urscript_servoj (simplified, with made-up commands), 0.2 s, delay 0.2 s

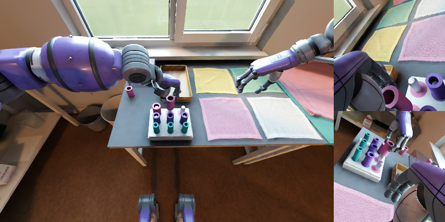R joints 102 72 -63 93 116 -79 -61, 486 -311 199, 0 0 -100, 20 98 0, 46, tips 15 17 125, 23 77 126, 6 77 125, -10 40 66. L joints 118 36 -95 114 61 -53 42, 489 -16 139, -2 -2 -100, -69 73 0, 31, tips 15 -22 124, 24 -67 126, 6 -68 125, -10 -44 55. Torso joints 345. Base. Head 0 55. Camera 182 0 494, 57 0 -82, 0 -100 0
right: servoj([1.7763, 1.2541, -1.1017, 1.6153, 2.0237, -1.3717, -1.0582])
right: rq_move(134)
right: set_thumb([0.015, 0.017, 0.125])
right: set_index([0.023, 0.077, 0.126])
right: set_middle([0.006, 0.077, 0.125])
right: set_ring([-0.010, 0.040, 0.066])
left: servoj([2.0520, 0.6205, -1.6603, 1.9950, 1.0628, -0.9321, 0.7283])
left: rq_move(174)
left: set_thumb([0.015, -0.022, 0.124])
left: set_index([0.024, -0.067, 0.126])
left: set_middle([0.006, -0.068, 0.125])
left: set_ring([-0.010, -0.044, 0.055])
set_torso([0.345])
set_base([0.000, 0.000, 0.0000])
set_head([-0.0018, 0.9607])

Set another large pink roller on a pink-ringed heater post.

right: rq_move(135)
right: set_thumb([0.015, 0.016, 0.125])
right: set_middle([0.006, 0.076, 0.125])
right: set_ring([-0.010, 0.041, 0.065])
left: servoj([2.0185, 0.6184, -1.6701, 1.9840, 1.0264, -0.9144, 0.7310])
left: rq_move(213)
left: set_thumb([0.017, -0.035, 0.122])
left: set_index([0.023, -0.059, 0.124])
left: set_middle([0.006, -0.063, 0.123])
set_base([0.000, 0.000, 0.0001])
set_head([-0.0046, 0.9601])
